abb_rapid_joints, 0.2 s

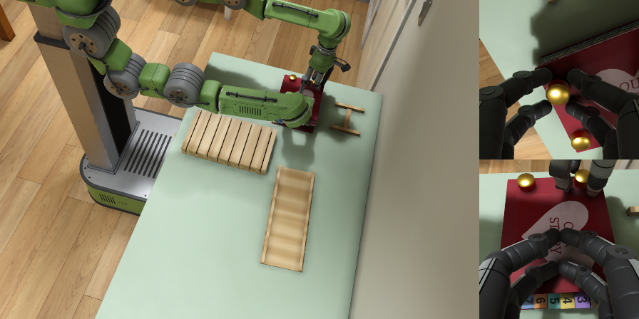R joints -1 23 60 14 82 -113 44, 633 -8 73, 3 71 -70, 100 -3 1, 0, tips 19 -5 146, 18 8 146, -18 5 145, -18 -8 144. L joints -9 49 45 1 39 -117 115, 672 104 63, 0 0 -100, -38 -92 0, 14, tips 18 15 147, 18 -15 147, -18 -15 146, -18 15 146. Torso joints 582. Base. Camera 627 -961 1219, -9 51 -85, 96 26 6
T_ROB_R: MoveAbsJ [-1.3,23.0,60.0,14.2,82.0,-112.7,43.5], vmax, fine, tool0;
T_ROB_R: g_MoveTo 0.0;
T_ROB_R: Set_thumb [18.6,-5.0,146.1];
T_ROB_R: Set_index [18.4,8.0,146.2];
T_ROB_R: Set_middle [-18.4,5.5,144.7];
T_ROB_R: Set_ring [-18.4,-7.6,144.5];
T_ROB_L: MoveAbsJ [-9.0,49.3,44.6,0.9,39.2,-116.8,115.5], vmax, fine, tool0;
T_ROB_L: g_MoveTo 14.1;
T_ROB_L: Set_thumb [18.2,15.2,146.9];
T_ROB_L: Set_index [18.4,-14.9,146.5];
T_ROB_L: Set_middle [-18.4,-14.7,146.5];
T_ROB_L: Set_ring [-18.4,14.8,146.3];
Set_torso [581.7];
Set_base [0.0,0.0,0.0];

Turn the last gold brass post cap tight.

T_ROB_R: MoveAbsJ [-1.4,23.1,58.3,14.0,81.5,-112.0,42.6], vmax, fine, tool0;
T_ROB_R: Set_thumb [18.6,-2.3,144.9];
T_ROB_R: Set_index [18.4,4.7,144.3];
T_ROB_R: Set_middle [-18.4,3.3,144.9];
T_ROB_R: Set_ring [-18.4,-5.3,144.8];
T_ROB_L: MoveAbsJ [-8.9,49.9,43.9,0.9,39.1,-116.5,140.3], vmax, fine, tool0;
T_ROB_L: g_MoveTo 14.0;
T_ROB_L: Set_thumb [18.1,15.3,146.9];
T_ROB_L: Set_index [18.4,-15.2,146.6];
T_ROB_L: Set_middle [-18.4,-14.8,146.4];
T_ROB_L: Set_ring [-18.4,15.0,146.3];
Set_torso [580.8];
Set_base [-0.1,0.0,0.0];
